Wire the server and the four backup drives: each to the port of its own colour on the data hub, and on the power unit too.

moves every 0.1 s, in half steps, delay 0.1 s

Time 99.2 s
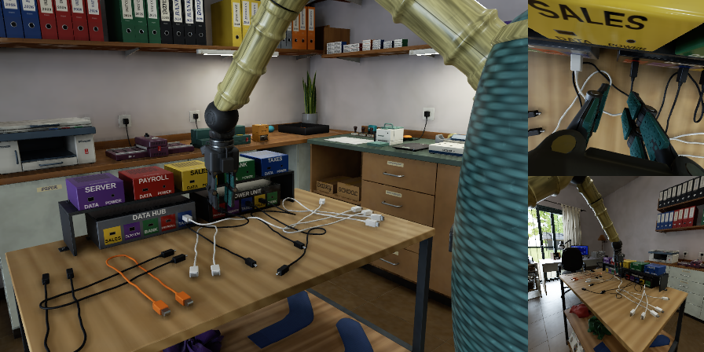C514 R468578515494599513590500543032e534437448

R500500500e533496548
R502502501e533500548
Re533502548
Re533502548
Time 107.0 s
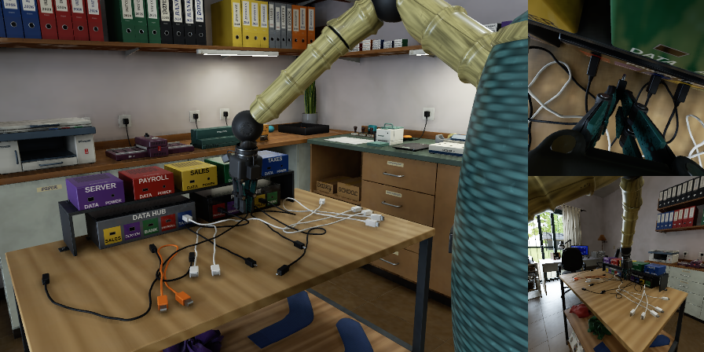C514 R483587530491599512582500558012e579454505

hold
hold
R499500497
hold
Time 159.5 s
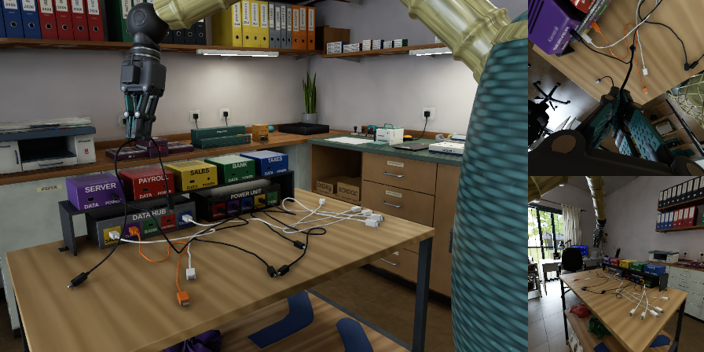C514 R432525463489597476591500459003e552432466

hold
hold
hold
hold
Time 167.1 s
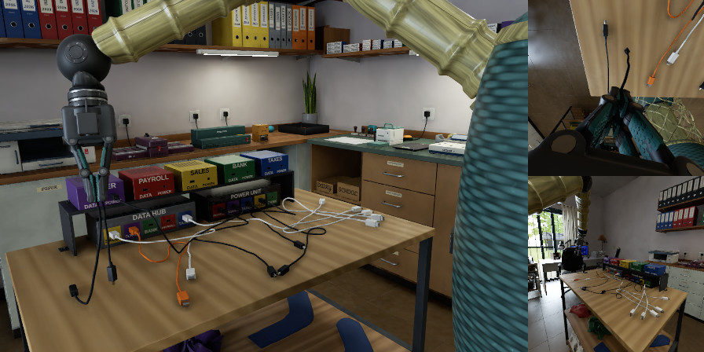C514 R425546418508597476595500531003e529446455

R497540514502482501500e484530516
R522542478501486503500
R537542459502490501500
R539542455500490500500
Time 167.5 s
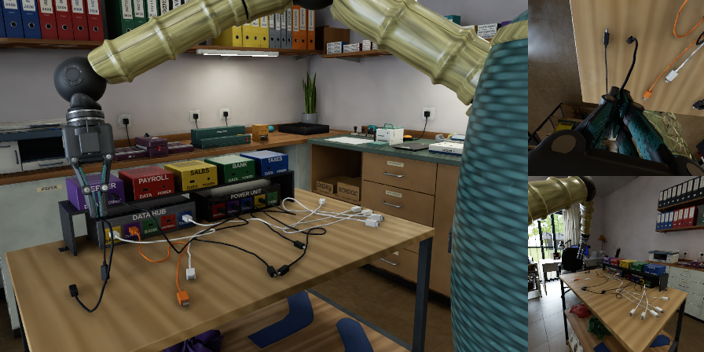C514 R424555422511597477590500543003e526452458

R538544457500490500500
R536546460500490500500
R535550462500492500500e492510498
R532554463498492499500
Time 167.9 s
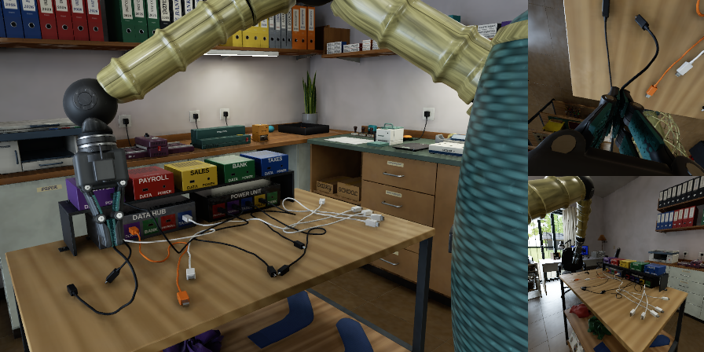C514 R432565412512597478587500550003e525451456

R528556465498492499500
R527556467500492500500
R527556469500492500500
R525554472500492500500
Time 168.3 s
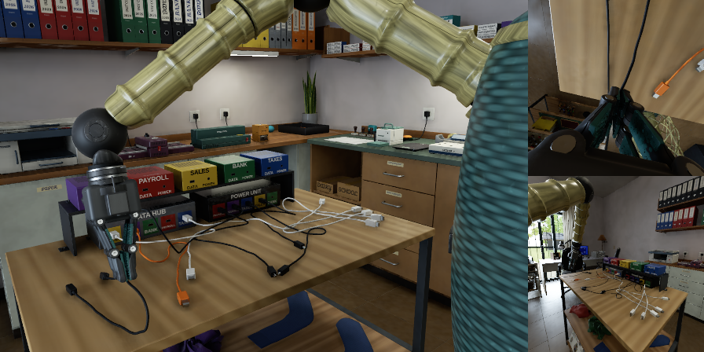C514 R438578404514597479583500555003e522455454

R517550482e484520496
R511544488500498500500e485522498
R507540492e485522498
R503534495500500500515
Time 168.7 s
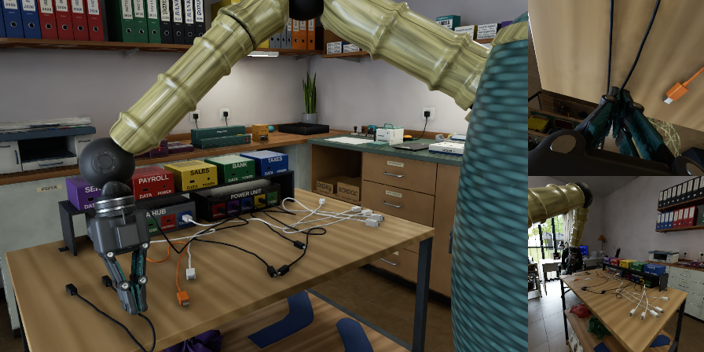C514 R442589400515597479581500558003e519459453

R501518498
hold
hold
R501496498
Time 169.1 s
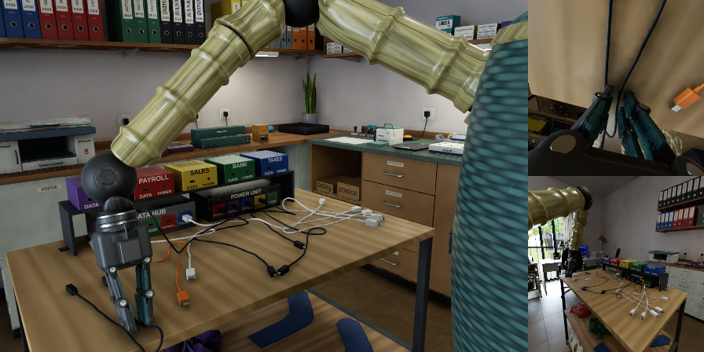C514 R443594399515597479581500558018e517461453

R498480499
R500460500502500501540
R501440498508500507500
R503426495516500512500e534426459
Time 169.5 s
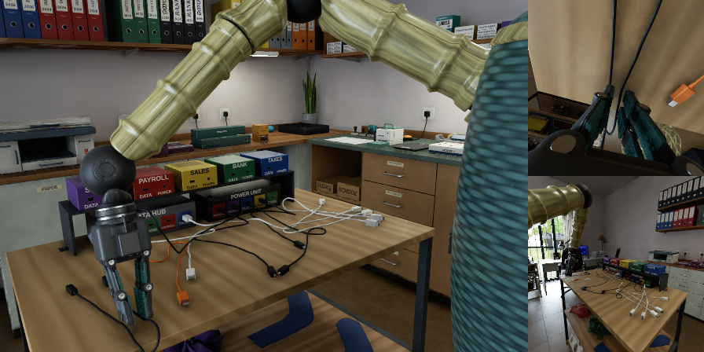C514 R443589399515597479581500558018e519458452

R504418493522500514500
R503418495522500514500
R504432497518500512500
R501450498515500511500
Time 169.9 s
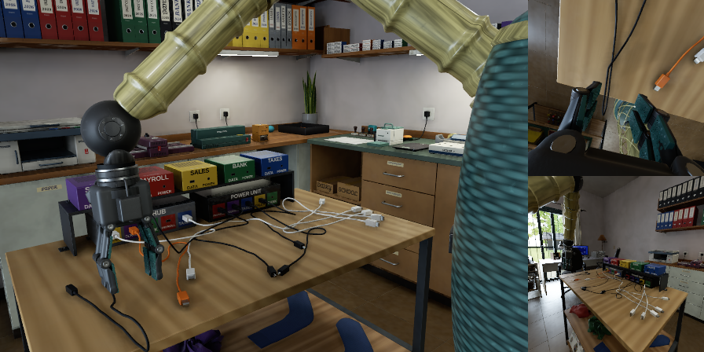C514 R443572398505600493581500558058e527441440

R501474498
hold
hold
hold
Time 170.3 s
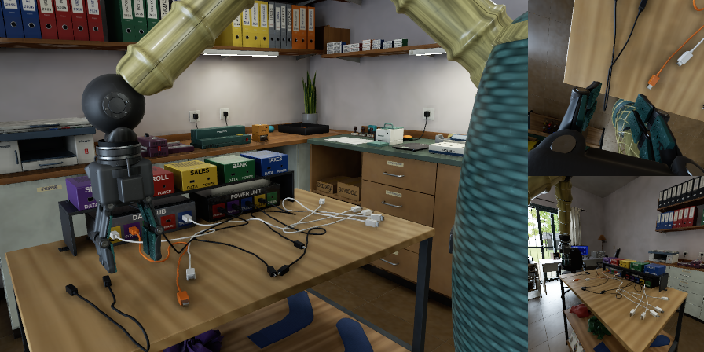C514 R444565398500600500581500558058e532434433

hold
hold
hold
R503504506500482500500
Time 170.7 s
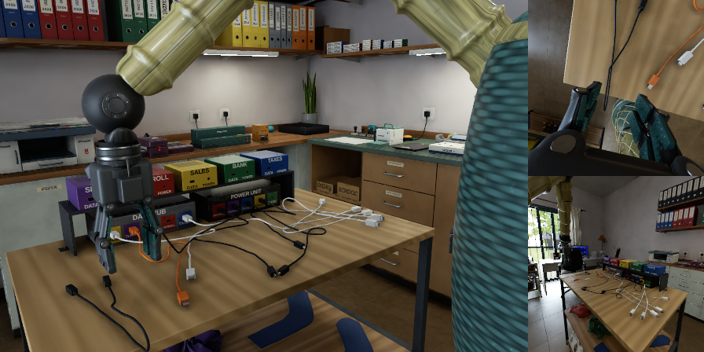C514 R444565398500600500581500558058e532434433

R505506512500462500500e499514538
R507510520500446500500e501522556
R510516524500432500500e501528564
R511516525500426500500e500532569
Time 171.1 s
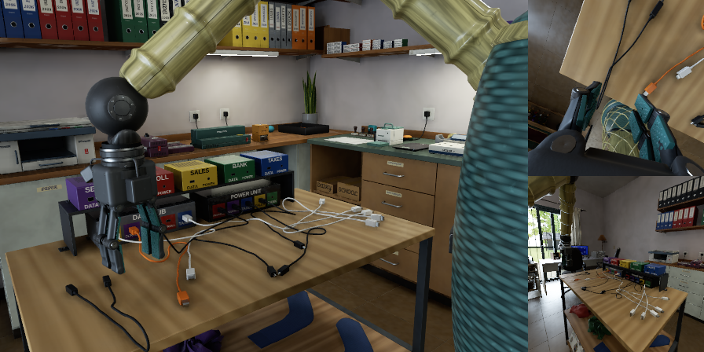C514 R444567400500600500564500577058e532436441

R511514525500424500500e503532568
R510514524500424500500e504536566
R511516525500424500500e503538564
R511516525500424500500e504538562
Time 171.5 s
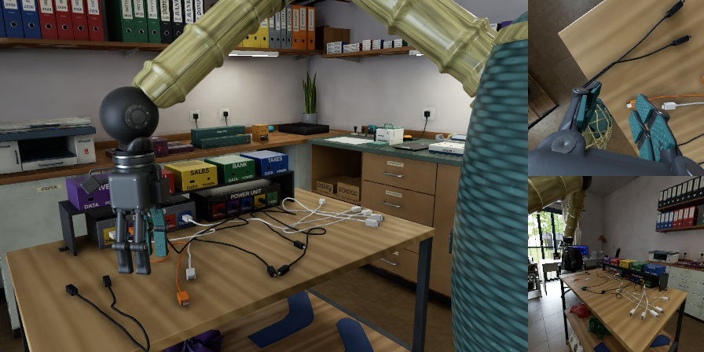C514 R447570406500600500511500599058e532444456

R511516525500424500500
R511516525500424500500
R510516524498424499500e508542555
R510514524500426500500e508544555
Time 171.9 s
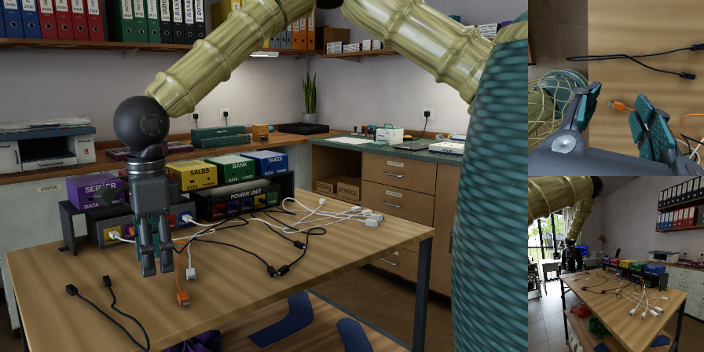C514 R449574412499600500454499589058e534452469

R511516525500426500500e510540552
R511516525500424500500e510538547
R510516524500424500500e512538544
R511516525500424500500e512538541
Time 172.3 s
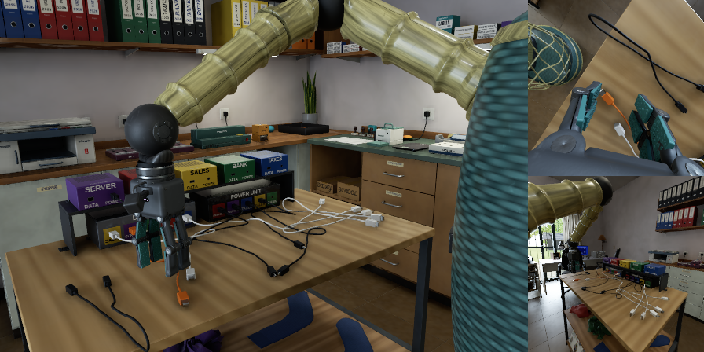C514 R452577417500600500412499548058e536461480

R511516525500424500500e513538542
R511514522500424500500e513536537
R511514522500428500500e514534533
R508510518500442500500e510526526
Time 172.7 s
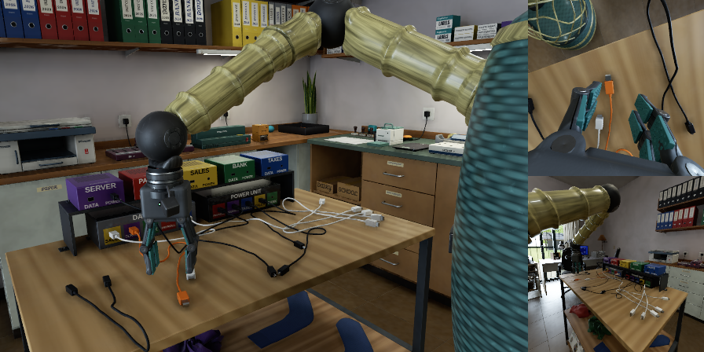C514 R454581423500600500400500492058e539470489

R506508515500460500500e506518517
R503506506500478500500
R502502501
hold
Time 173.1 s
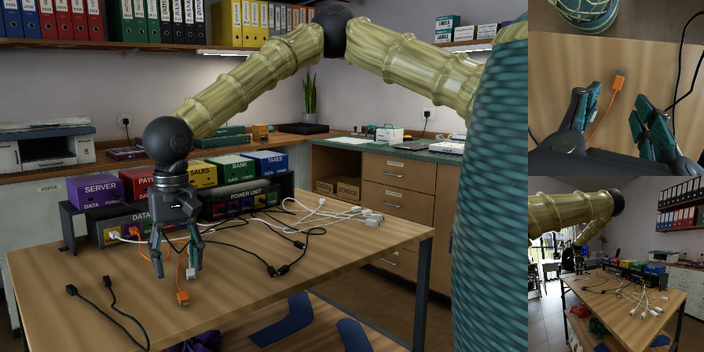C514 R455583426499600500408500460058e541474494

hold
hold
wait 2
R500514500500502500474
R503532499
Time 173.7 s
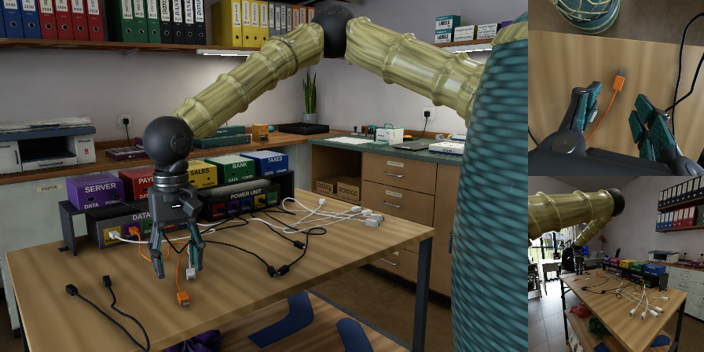C514 R456583426500600500408500460058e541474494

R503540499503502499500
R501536498e488516498
R501530498500502500500e492520502
R500528500e494516503
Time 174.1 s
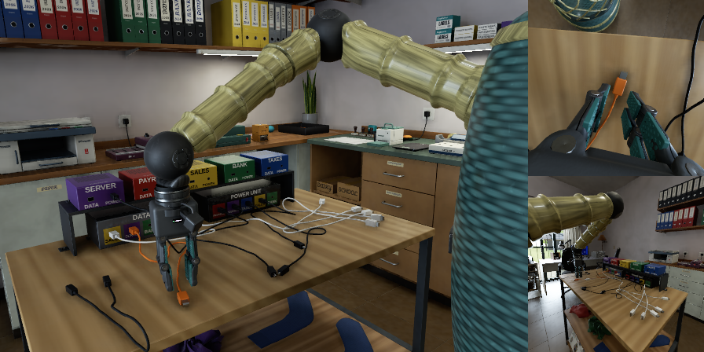C514 R456590426500600501408500461032e538477493

R500524500e493512501
R500522500e494510499
R500512500e497506501
hold
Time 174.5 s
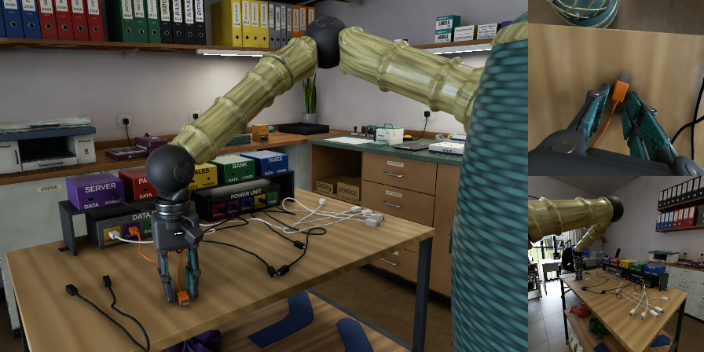C514 R456596426500600501408500462032e536480493

R501502498500500500468
hold
hold
hold
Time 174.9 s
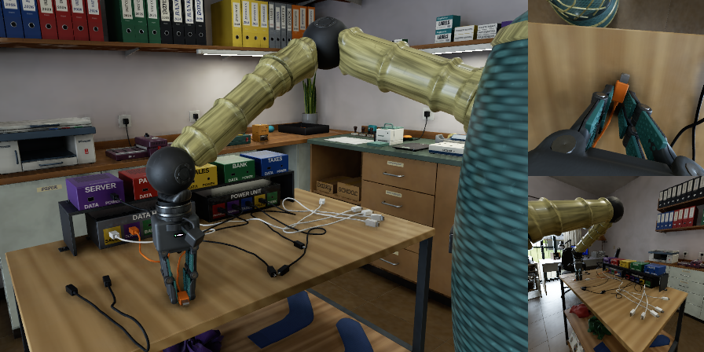C514 R456596426500600500408500462017e537480493

hold
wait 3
R500478500
R500452500502500501500
R498428499e522464501
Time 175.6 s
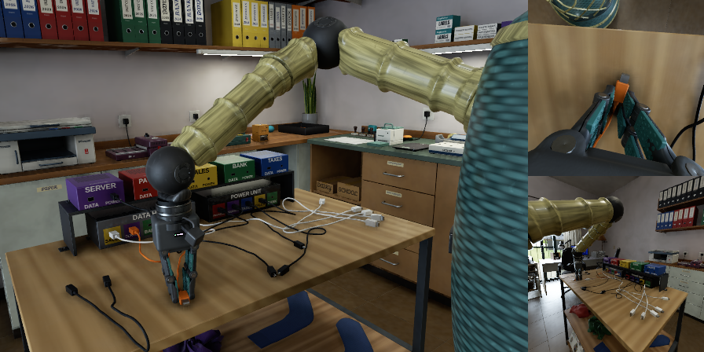C514 R456595426500600501408500462017e537479493

R501416498e526464503
R499410502498504499500e526460499
R493410505498512499500e527458497
R482414511501534498500e519458490
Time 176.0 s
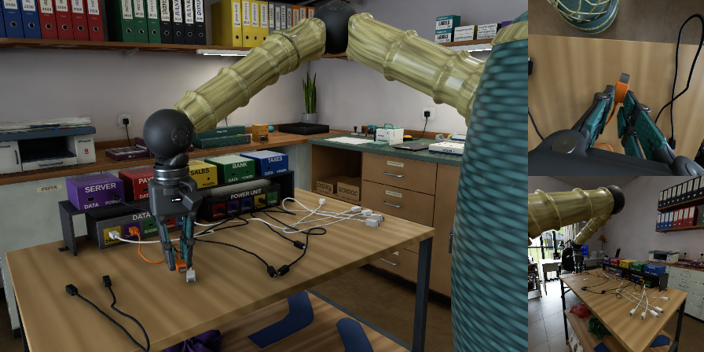C514 R456577426499600501407500463017e543470493

R470422520501556498500e514456483
R465438526500568500500e507462479
R463452530500574500500e503468479
R462458531500576500500e500468475
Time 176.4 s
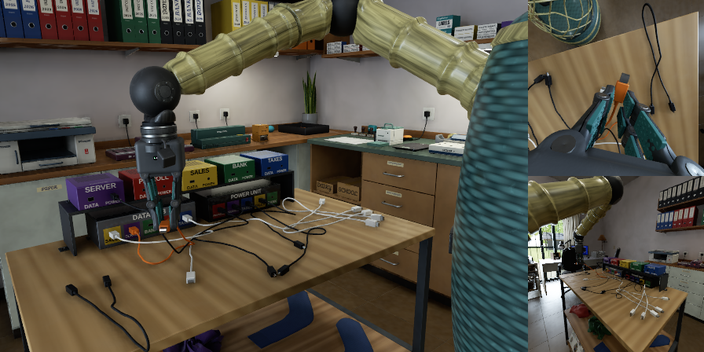C514 R450560430500600500400500500017e546461490

R461464529500576500500e497470473
R462468527501576503500e495472472
R461472529501576503500e493474471
R463476530500576500500e490476469
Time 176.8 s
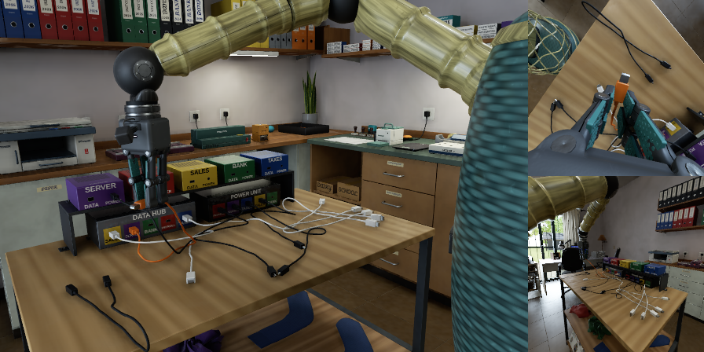C514 R442552437500600500417500556017e545455484

R463482530500576500500e485480469
R461486529502576501500e485484469
R461492529501576503500
R463498530501576503500
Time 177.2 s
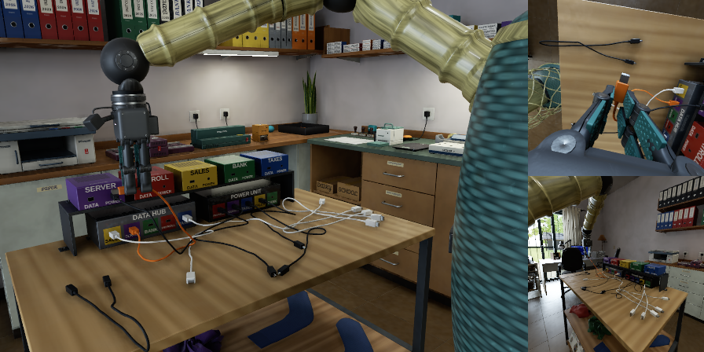C514 R433547444499600500462500592017e542451478

R463504530502576501500e476494466
R461510529502576501500e473500467
R461516529502576501500e471502466
R463518530502576501500e468506466
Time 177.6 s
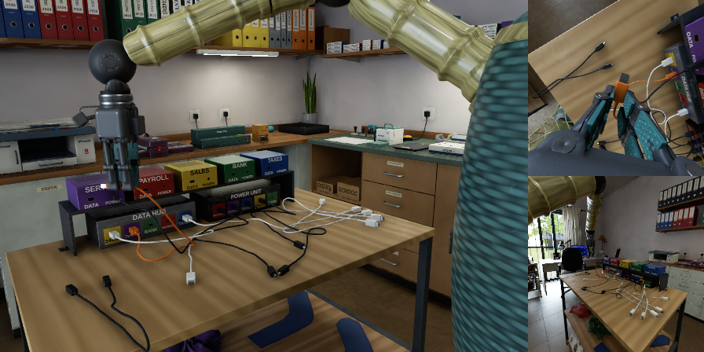C514 R425548450498600500520500598017e537449470

R459520532501576503500
R454526536501568503500
R454530541502556501500
R456532542502536501500
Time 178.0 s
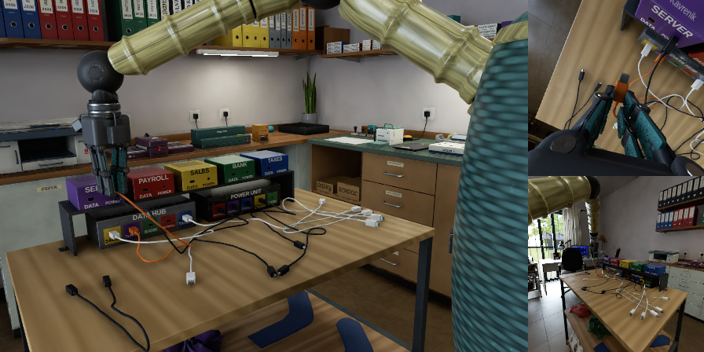C514 R416553458498600501569500572017e529453463

R461530538502518501500
R465528538e473548508
R467530534
R468528533
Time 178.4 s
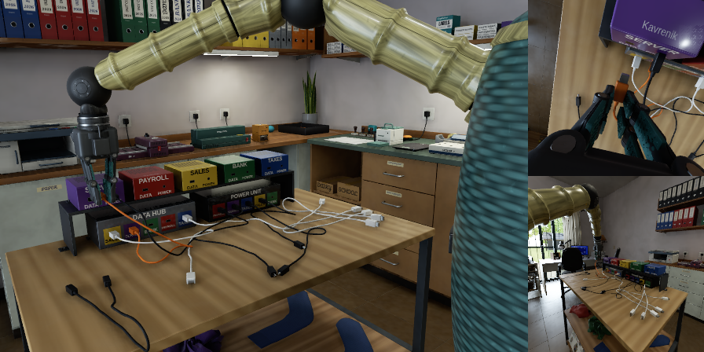C514 R407560467499600502581500558017e521463462

R474522527
R487512516
hold
R500498500
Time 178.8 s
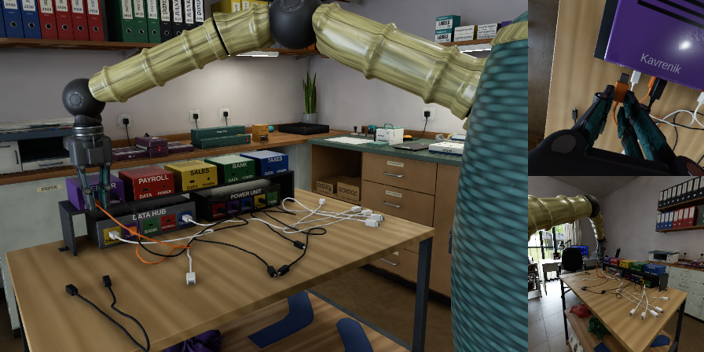C514 R401565472499600502581500559017e517471463

hold
hold
hold
hold
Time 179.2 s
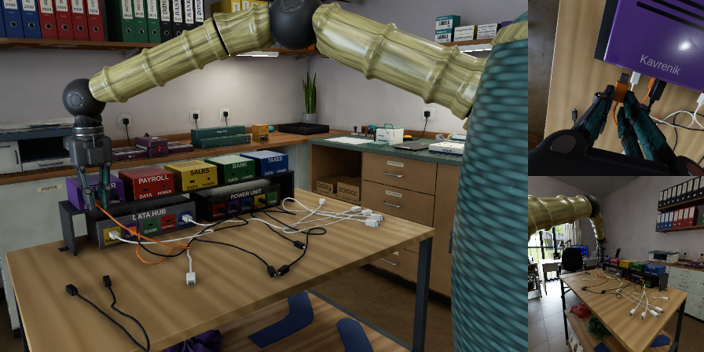C514 R401565473498600503581500559017e517471462

hold
R496496503497500498500
R494494506495500497500
R492496509
R493498508
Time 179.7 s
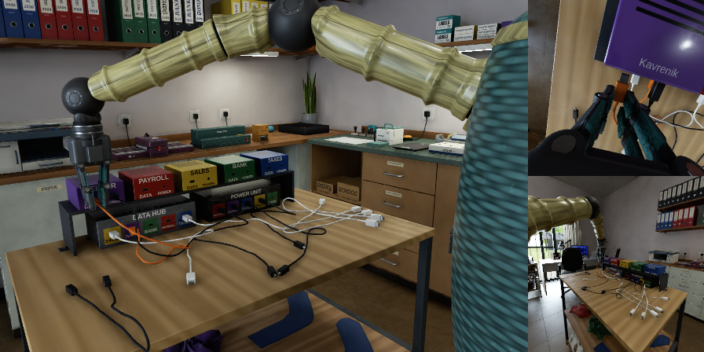C514 R401564473500600500581500559017e516473463

R494498506
R494498506
hold
hold
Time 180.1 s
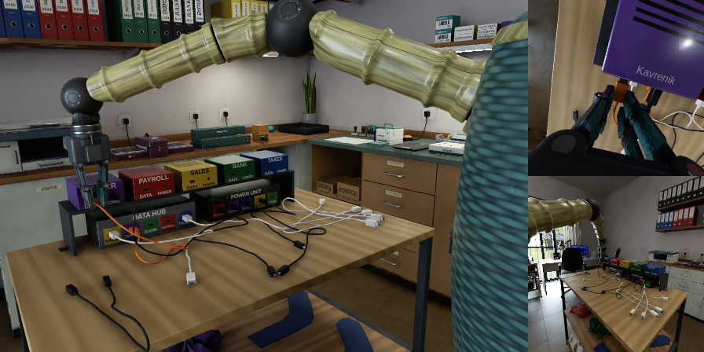C514 R400564475500600500581500559017e515475463

R498498503
hold
R498498503
R493498508
R490498513
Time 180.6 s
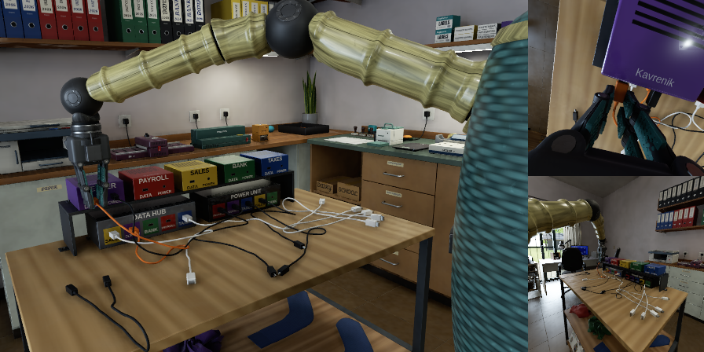C514 R399564475500600500581500559017e515475463

R488498516
R485498519
hold
R490498513
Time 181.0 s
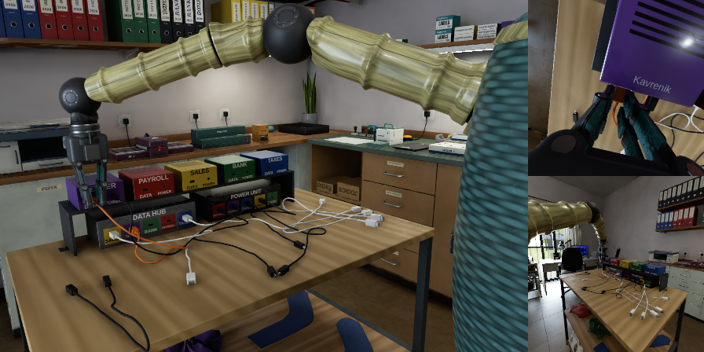C514 R398564477501600499581500558017e513478462

hold
hold
R496500507
R499500502503500504515
hold
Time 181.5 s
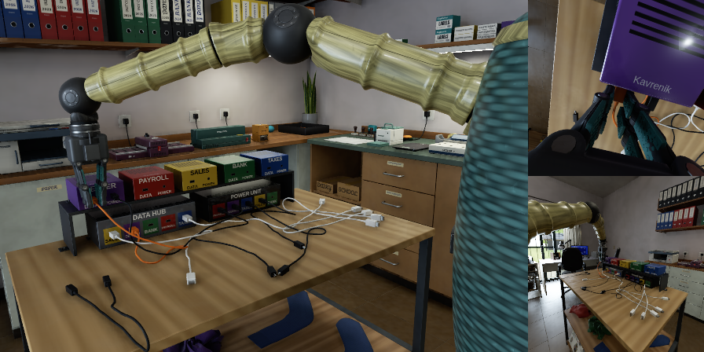C514 R398564477501600499581500558017e513478463

hold
R501498498
R503494495
R509478489500498500500
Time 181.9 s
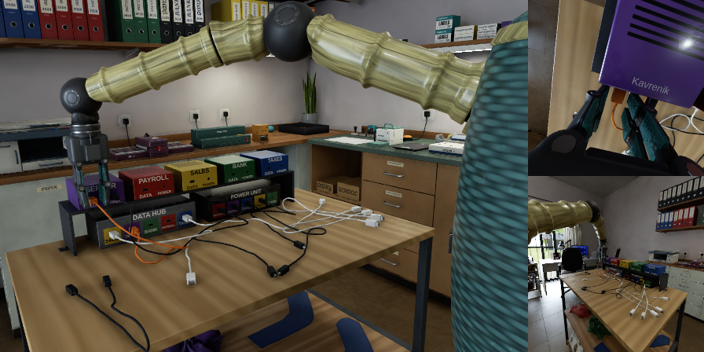C514 R398564477500600500581500558032e514477463

R521460482500496500500
R552456485500482500500e548438525
R580466497500462500512e569432548
R603490516498446499500e585438566
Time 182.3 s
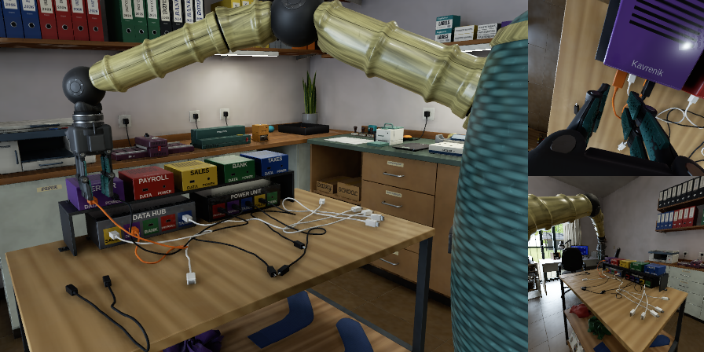C514 R404557474500600500577500563032e520468464

R615512528498438499500e592452577
R618520531498434499500e595466580
R618520531499432497500e596478579
R618520531499430497500e597488577
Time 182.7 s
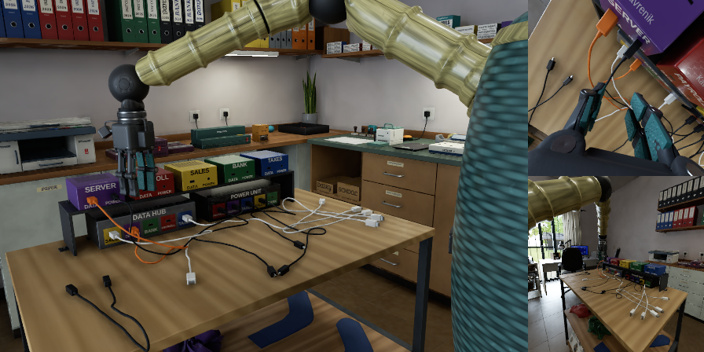C514 R428558479499600500542500591044e540456480

R618522534498430499500e599494576
R618522534498432499500e603500574
R619522532499432497500e603508569
R618522531501432498500e605514566
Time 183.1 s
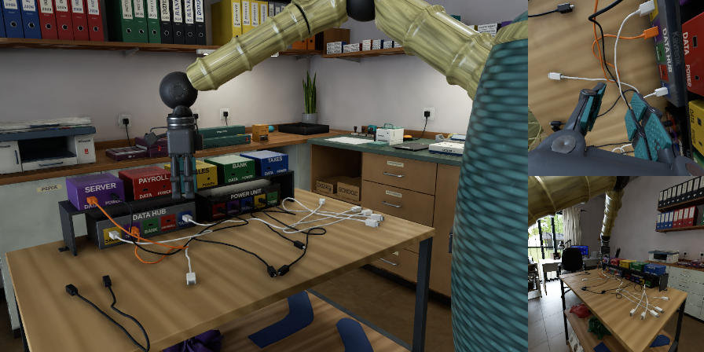C514 R453563486499600500491500600044e562454496

R617520533501432498500
R617522533499432497500
R617522533498432499500e614532555
R618522531498432499500e620538551
